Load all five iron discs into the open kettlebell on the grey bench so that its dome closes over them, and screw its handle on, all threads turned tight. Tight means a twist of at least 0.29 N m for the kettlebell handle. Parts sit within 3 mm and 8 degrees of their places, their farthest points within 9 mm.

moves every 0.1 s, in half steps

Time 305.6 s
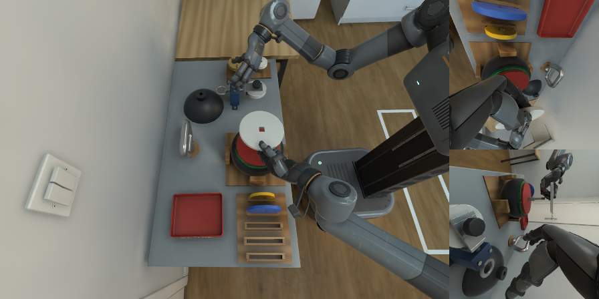C565 R502651392426567498503500400096t517487622i529606623m506607625r482607621e606665411 L520641315437476574509403476004t515468624i524449624m506445624r487443621e622610221

hold
Lt511462481
hold
hold
hold
L501494503504500500500
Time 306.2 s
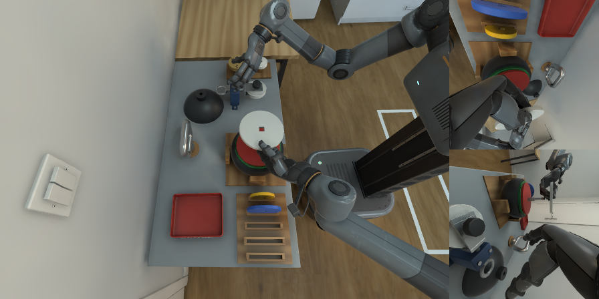C565 R502650392426567498503500400096t517487622i529606623m506607625r482607621e606665411 L520641315437476574509403477005t516468624i524448624m506445624r487443621e621610221

L502494504
L503494502
hold
hold
hold
L501498503504500498500
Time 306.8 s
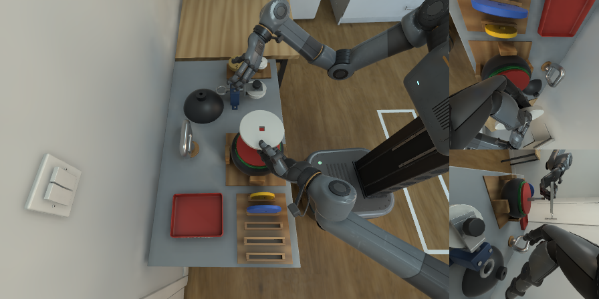C565 R502650392426567498503500400096t517487622i529606623m506607625r482607621e606665411 L520641316437476574509403476005t516468624i524448624m506445624r487443621e621611221

L502502504503500495500
L502506504502500492500
L503512502502500492500
L503518502503500495500
L502522504502500497500
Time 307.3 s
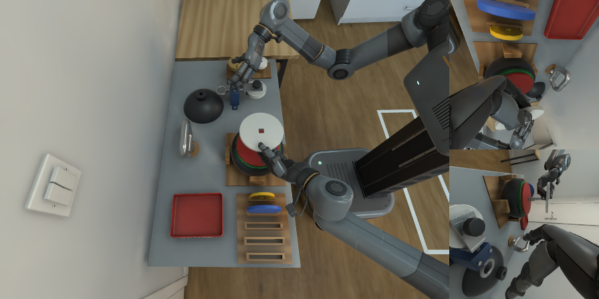C565 R502650392426567498503500400096t517487622i529606623m506607625r482607621e606665411 L520646316436479574504403476005t516468624i524448624m506445624r487443621e620610221

L502522501500500496500
L502522501496500495500
L502516504485502489500
L502508504478502483500
L501502503472500480500i499518491r500505498
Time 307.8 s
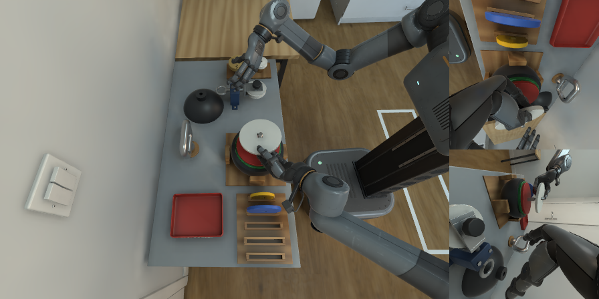C565 R502650392426567498503500400096t517487622i529606623m506607625r482607621e606665411 L520652316435497576493401490005t516468624i524448624m506445624r487443621e615601224

L501502503468502480500
L500496504468502480500
L502498505467502477500
L502498505467502477500
L502502508466502479500
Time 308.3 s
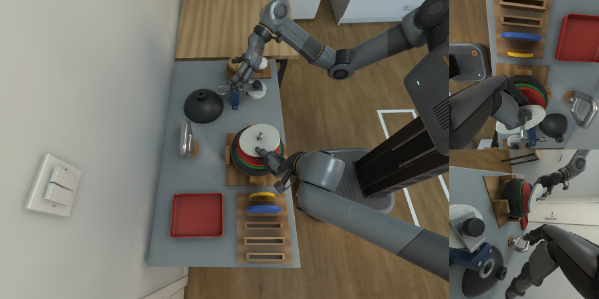C565 R502650392426567498503500400096t517487622i529606623m506607625r482607621e606665411 L520655316439534572474406522004t518466623i524446625m506445625r487444621e606580235

L502504508466502479500i498521490m500511494
L502504508470502480500
R501500503 L502504508477502484500t507466483i498524489m500512494
L502504508486502488500
L503502506493502492500
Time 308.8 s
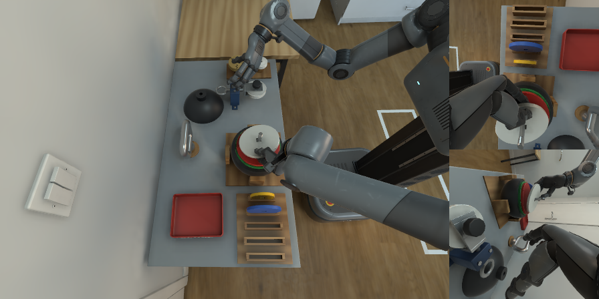C565 R502650392426567498503500400096t517487622i529606623m506607625r482607621e606665411 L520656315445556562463417542004t519464622i524444626m506444625r486442621e599572246

hold
Lt507468484i498526487m500514492r500507497
hold
L504500509498500499500t505476490i498520491m500511494r500506498
L504498509t502491497i499507498m500504498r500502499
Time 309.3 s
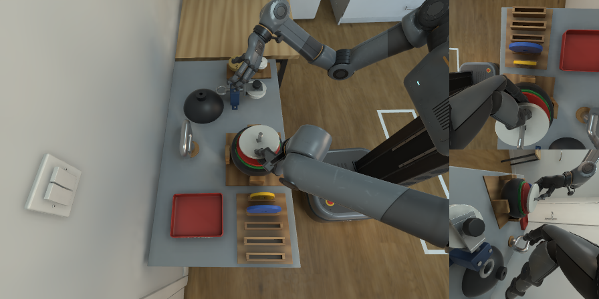C565 R502650392426567498503500400096t517487622i529606623m506607625r482607621e606665411 L520657315445557561463418543004t519463622i524443626m506443626r486441622e598572247

Lt500501500i500499500m500499500r500499500
Lt500502500m500499500r500499500
Lt500503500i500500499m500499499r500499500
R503498499 L504496505t500503500i500501499m500499499r500499499
Lt500506501i500497499m500496499r500496499
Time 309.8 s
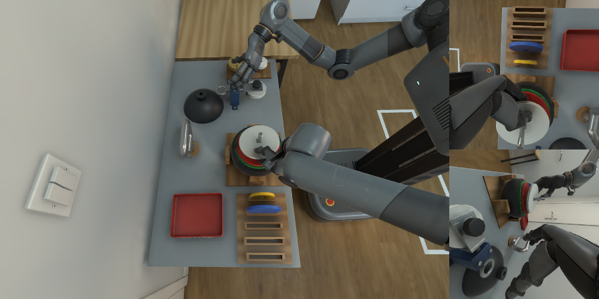C565 R502650392426567498503500400096t517487622i529606623m506607625r482607621e606665411 L520657316446557561463418543011t519466622i525438626m506438626r486437622e598572247

Lt499507501i501493498m500495498r499494499
Lt499504501m500496498r500496499
Li500497498m500498498r500498499
Lt499500500i500500498m500501498r500501498
L503496499t499500500i500502498m500503498r500503498
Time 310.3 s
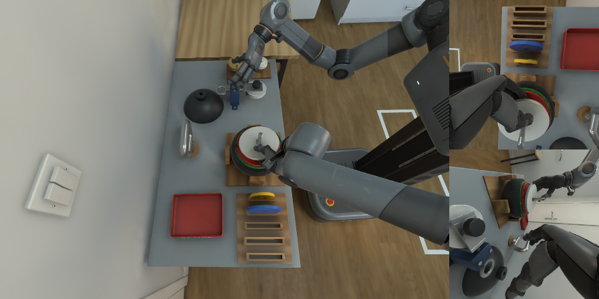C565 R502650392426567498503500400096t517487622i529606623m506607625r482607621e606665411 L520657316446557562462418543024t517471623i526431624m506431625r485429621e598572247

Li500503499m500504498r500504499
R502498501 L505490496i500504500m500505499r500505499
L506488490i499505500m500506498r501506499
L509490484i499506500m500507498r501507499
L511490481i499507499m500508498r501508499
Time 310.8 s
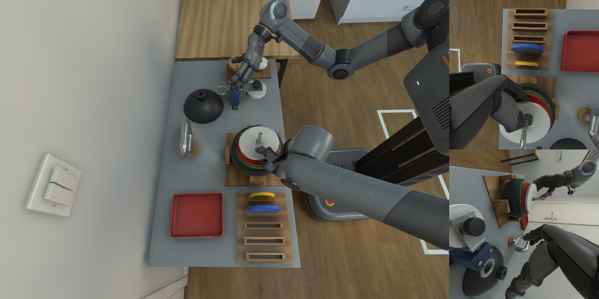C565 R502651392426567498503500400096t517487622i529606623m506607625r482607621e606665411 L521657314446557562462418543023t517472623i525432625m506432625r485430621e599572246

L512490479i499507499m500508498r501508499
L513490477497502501500m500508498r501508498
L513488473489502503500i500503500m500508498
L513484468478502506500i500498501m500508498r501508498
L514490464463504509500i500497501m500504499r500503499
